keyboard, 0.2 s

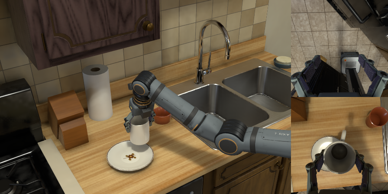R -54 732 1047, -13 94 31, 91 -1 41, 76. L -148 854 433, 0 100 0, 24 0 97, 106. Camera 1024, -2 50 86, 100 4 0

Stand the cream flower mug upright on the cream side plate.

R> a18 f10 s21 q4 x14
